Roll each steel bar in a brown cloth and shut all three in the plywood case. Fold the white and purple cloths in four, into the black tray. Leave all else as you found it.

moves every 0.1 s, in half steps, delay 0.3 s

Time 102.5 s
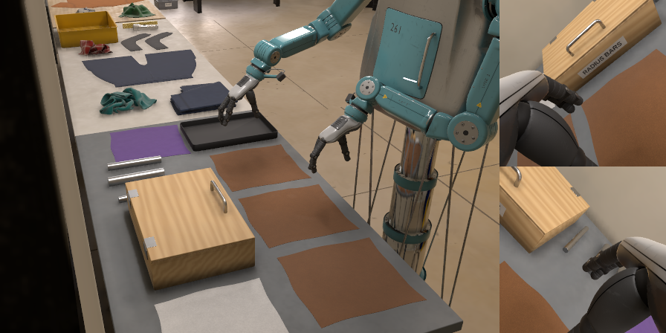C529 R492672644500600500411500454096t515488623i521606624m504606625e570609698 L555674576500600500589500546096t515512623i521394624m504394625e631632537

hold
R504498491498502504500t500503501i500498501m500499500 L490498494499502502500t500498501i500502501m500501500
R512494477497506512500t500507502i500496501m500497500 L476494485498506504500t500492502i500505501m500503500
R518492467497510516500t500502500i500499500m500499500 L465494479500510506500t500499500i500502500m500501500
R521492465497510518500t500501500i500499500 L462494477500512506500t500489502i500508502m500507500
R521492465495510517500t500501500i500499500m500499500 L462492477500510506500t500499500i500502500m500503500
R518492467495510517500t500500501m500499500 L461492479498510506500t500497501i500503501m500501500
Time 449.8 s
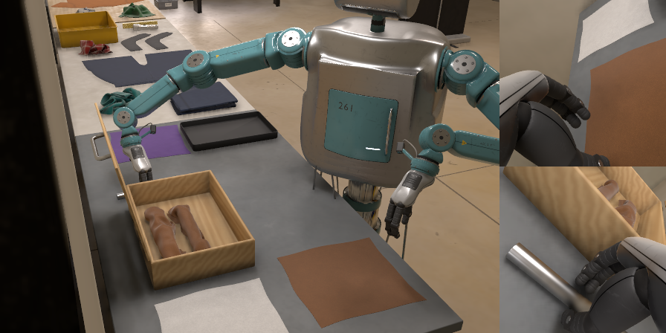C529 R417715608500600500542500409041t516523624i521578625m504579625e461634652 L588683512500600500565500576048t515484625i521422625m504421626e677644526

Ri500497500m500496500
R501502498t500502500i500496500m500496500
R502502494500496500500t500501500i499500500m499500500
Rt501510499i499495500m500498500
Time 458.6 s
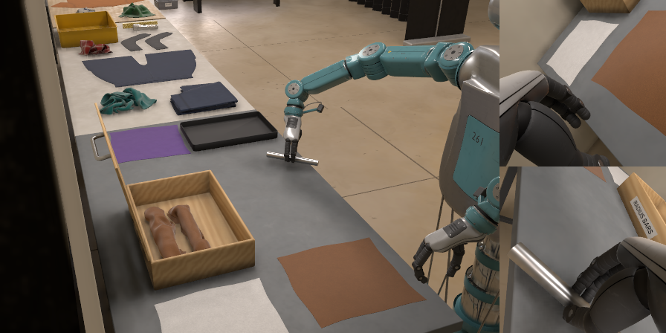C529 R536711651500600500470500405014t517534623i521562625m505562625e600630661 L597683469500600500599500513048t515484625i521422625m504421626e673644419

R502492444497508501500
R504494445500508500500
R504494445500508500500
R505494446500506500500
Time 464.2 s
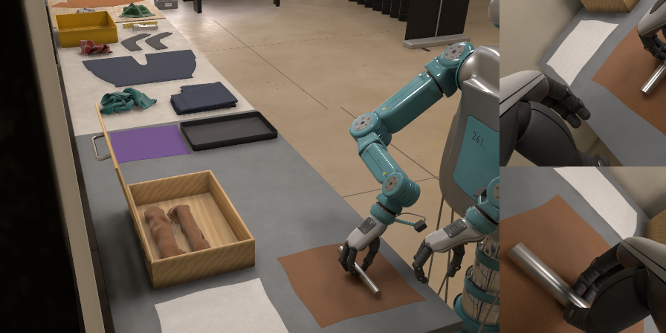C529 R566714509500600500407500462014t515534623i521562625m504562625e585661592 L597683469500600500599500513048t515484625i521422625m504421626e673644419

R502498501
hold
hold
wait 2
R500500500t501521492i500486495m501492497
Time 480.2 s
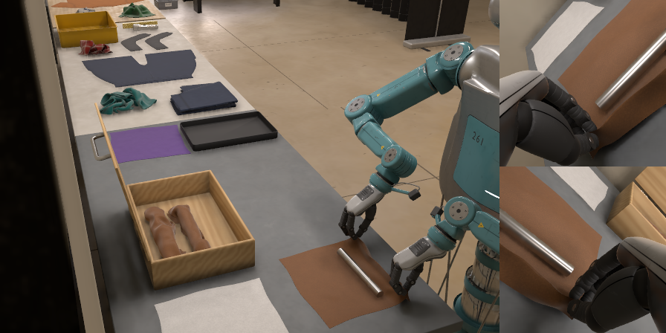C529 R570709538498600499405498469000t515542622i520556624m504557624e585658620 L588709487498600499596502529000t516458623i521445625m505447623e660665438

R482492492 L488492497
R481496494 L487494495
R479498493 L485496494
R480500491 L483498493
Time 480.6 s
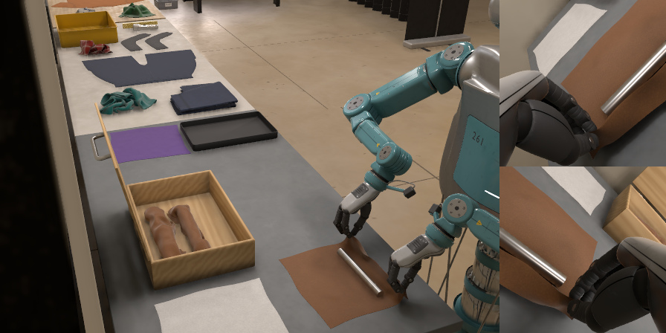C529 R566706537498600499405498469000t515542622i520556624m504558624e584657619 L586707486498600499596502529000t516458623i521445625m505447623e659664438

R479502493 L479500493
R479502493 L477502493
R477502493 L478504491
R480502491 L478502491t502487495
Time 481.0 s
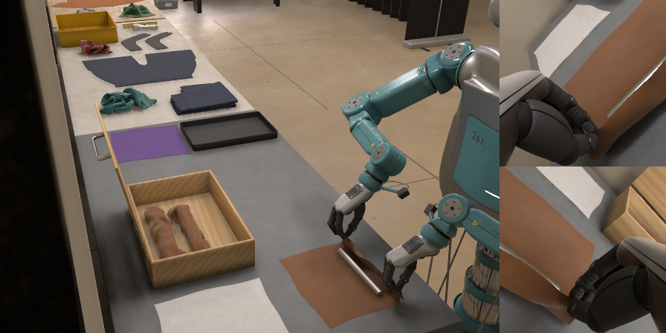C529 R561706535498600499405498469000t515542622i520556624m504558624e583656617 L582706485498600500596502529000t515458623i521446625m505447623e657664438

R482502492 L479502493
R481504494 L479504493
R481506494 L481506494
R481508494 L482508492
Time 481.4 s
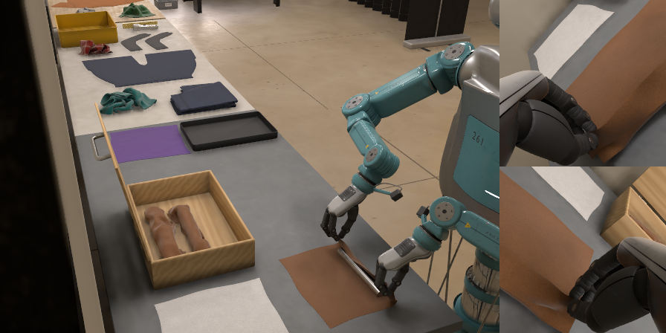C529 R557707534498600499405498469000t515542622i520556624m504558624e582655616 L578706483498600499596502529000t515458623i521446625m505447623e655663439

R482510492e493494491 L483510493
R483510493 L483510493e491496501
R489506495 L489508495
L496502498
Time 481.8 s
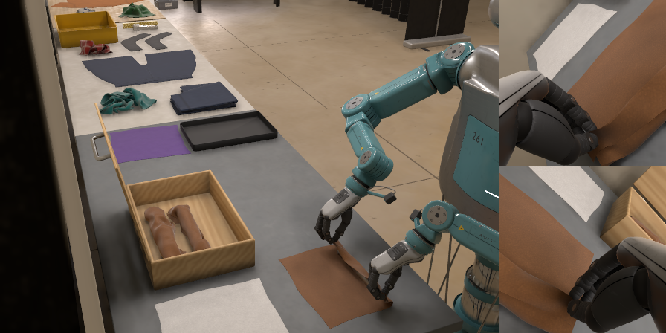C529 R553708532499600499405498469000t515542622i520556624m504557624e582655614 L574708481499600499596502529000t515458623i521446625m505447623e653663440

hold
hold
hold
hold
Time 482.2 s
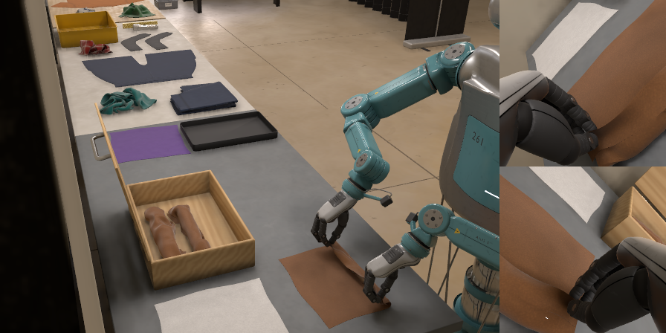C529 R551709531498600499405498469000t515542622i520556624m504558624e581655613 L572709481498600499596502529000t515458623i521446625m505447623e652663440

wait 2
Lt502489496i500509497
R500498500t502511496 L498498499t501497499i500503499m499498501
Rt501507498i500495499m500499500 L498496499t500505501i500497500m499495502
R500496500t500497501i500501501m500502501 Lt500507502i500495501m499494502
Rt500490502i501506501m500505501 L499498502t500511502i500492501m500493501
Rt500489502i501507501 Lt500508501
Rt500492501 Lt500504500i500497500
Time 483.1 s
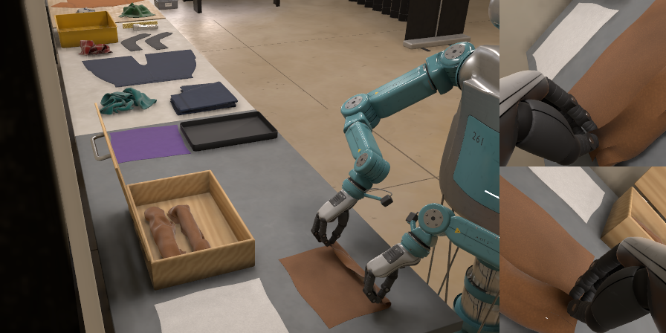C529 R551709531498600499405498469000t515542623i521556624m504558624e581655613 L572709481498600499596502529002t515460623i521444625m504443625e652662440

Ri500502500
hold
Rt500498500i500502500m500502500 Lt500502500i500498500m500498500
R500500500499498502500t500497500i500503500m500503500 L500500500499498502500t500503500i500497500m500497500
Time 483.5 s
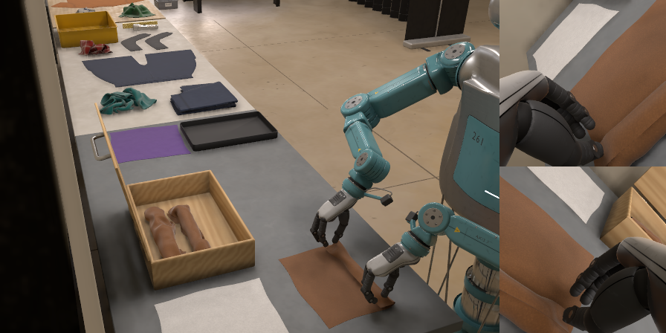C529 R551708532498600499405498469015t515532624i522562625m504562625e581654613 L572709481498600499596502529016t515469625i521437626m504438625e652662440

R502500501498498504500 L502500501498498504500t500502500i500498500m500498500
R504500502500498506500t500495500i500505500m500505500 L504500502498496506500t500505500i500495500m500495500
R504500502500498506500t500497500i500503500m500503500 L504500502500496506500t500502500i500498500m500498500
R504500502498498506500t500494500i500506500m500506500 L503500503500496506500t500507500i500494500m500494500
R504500502498498506500t500497500i500502500m500502500 L503500503498496506500t500502500i500498500m500498500
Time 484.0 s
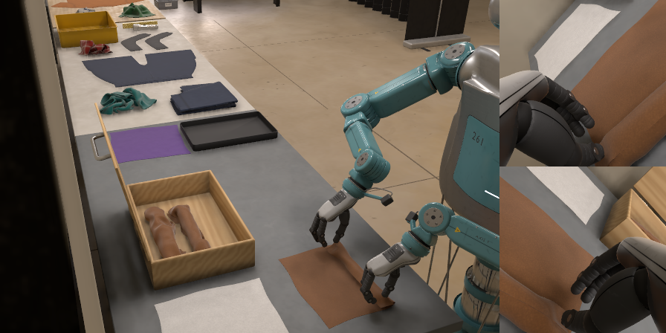C529 R551708532497600499405497469021t515529624i521565625m504565625e581655614 L572709481497600499595503530021t515471624i521435625m504435625e652663440

R504500502498498506500t500493500i500507500m500507500 L503500503498498506500t500507500i500493500m500494500
R502502501498498506500t500497500i500502500m500502500 L502502501498498506500t500502500i500498500m500498500
R500506500t500495500i500505500m500505500 L500506500t500506500i500494500m500494500
R498510499t500498500i500502500m500502500 L498510499t500502500i500499500m500498500
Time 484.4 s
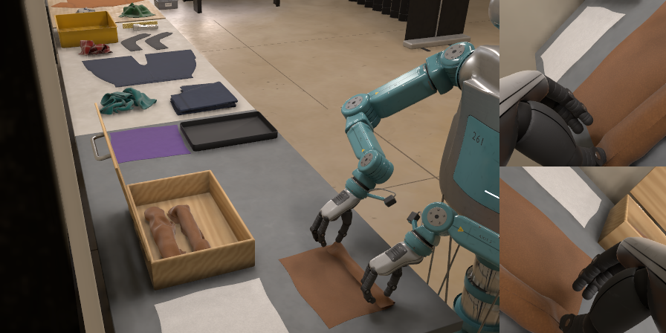C529 R552708532492600497406492467032t515523624i521570625m504570625e582655615 L572708482492600497594508533031t515476624i521430626m504430625e654664441

R494514498t500496500i500504500m500504500 L494514498t500505500i500496500m500496500
R491516496i500502500m500502500 L491516496t500502500i500499500m500499500
R486512496t501497500i500502500m500502500 L484514496t500504500i500497500m500497500
R481508494t501497500i500502500m500502500 L481508494t500502500
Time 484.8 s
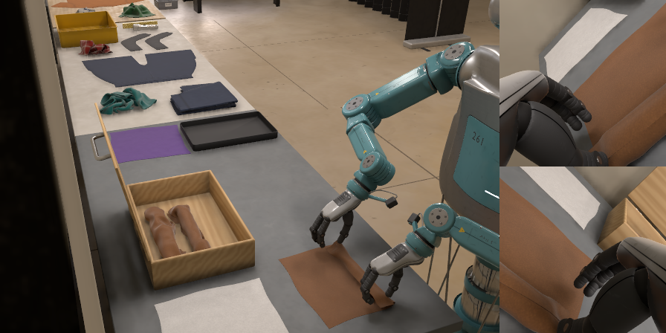C529 R552709532490599496406490467041t515519624i521575625m504575625e583656615 L572709481490599497594510533041t515481624i521425626m504425625e654665441

R475504492m500502500 L475504492t500503500i500497500m500497500
R474504489t500498500i500502500m500502500 L472504488
R472504488 L470502489i500498500m500498500
R470502489t500499500i500502500m500502500 L470502489t501502500i500498500
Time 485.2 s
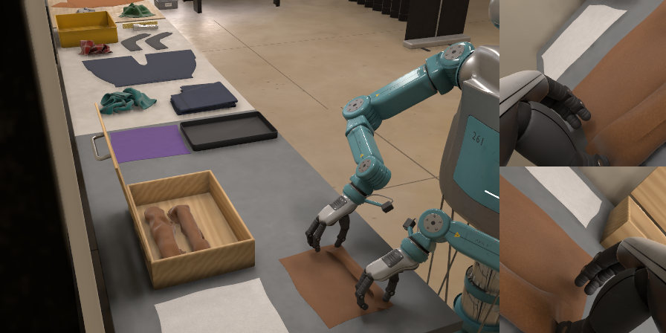C529 R549712531490599497406490467047t515516624i522578625m504578625e583657614 L569712480490599497594510533047t515484624i521423626m504422625e653665442

R468502489t500499500m500501500 L468502489m500499500
R468502489t500498500m500501500 L467502491m500499500e478490506
R470502489m500501500 L468502489i500499500m500499500
R472500488500498500500t500499500 L470500489
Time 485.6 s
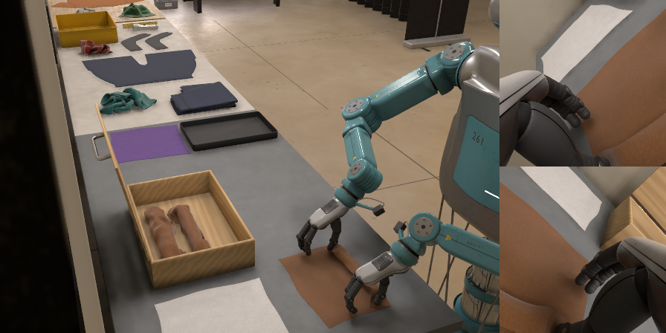C529 R542713528490599497406490467052t515514624i522580625m504580625e581656610 L562713478491599497594510533052t515487624i521420626m504420625e649664444

R474498489501498498500 L473498491501496498500
R475498492502498496500e487484484 L475498492502494496500
R478496491502498494500 L475496492502494494500
R480494491502498494500 L477494493502494494500
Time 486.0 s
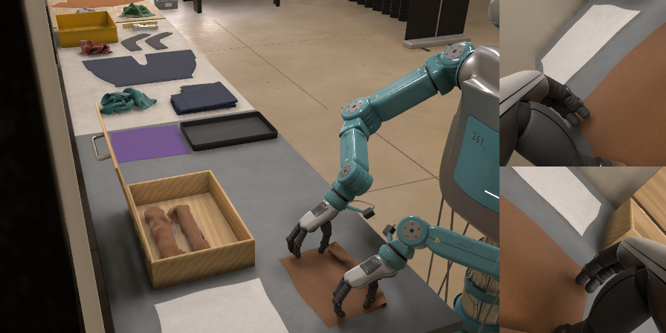C529 R537713526490599497407490466054t515512624i522580625m504581625e581655607 L556713476491599497594510533054t515488624i521419626m504419625e645663445

R480492491502496494500 L480490491502494494500
R482490492502496494500 L481490494502494494500
R483488493503498493500 L482490492502494494500
R484488496500498494500 L483488495502496494500
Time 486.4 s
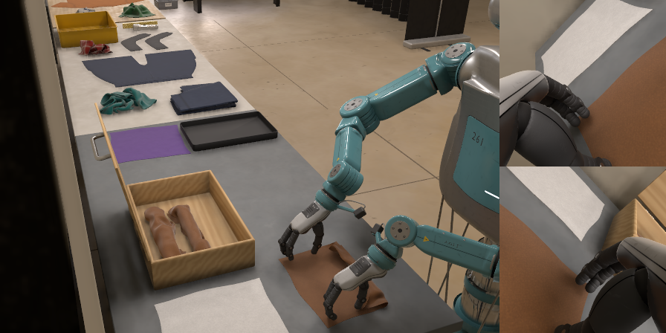C529 R532713524494600498407494465054t515512624i522581625m504581625e578652603 L551713474494600498592506538054t515488624i521419626m504419625e641661448

R490492498500498496500 L491492496502496496500
hold
L500500500500500500500
L500500500
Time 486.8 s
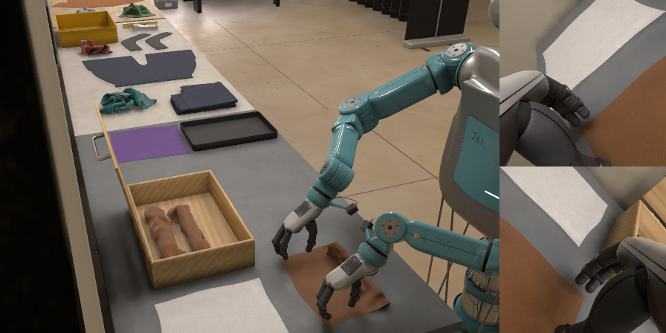C529 R528710523499600499407499462054t515512624i522581625m504581625e577649600 L547710473499600500591501542054t515488624i521419626m504419625e636659450

hold
R499504502500502500500 L500504500500498500500
R497512503502504501500 L501512498500496500500
R495516502502506501500 L499516497500494500500
R495516502500506500500 L499516497500494500500
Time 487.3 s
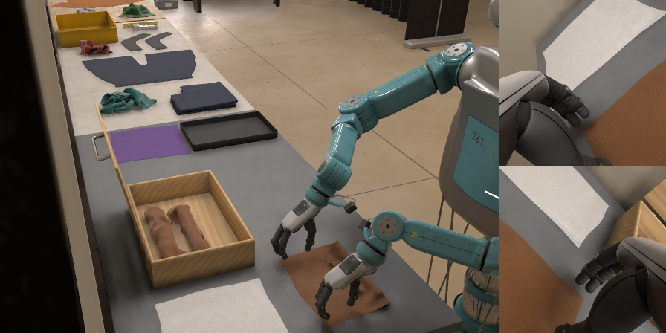C529 R528710523500600500408500462054t515512624i522581625m504581625e577649600 L547710473499600500591501542054t515488624i521419626m504419625e636659450

R495514502498506499500 L501514498500492500500
R497512501500506500500 L501512498500492500500
R497510501 L500510500
R498510499500502500500 L500510500500498500500
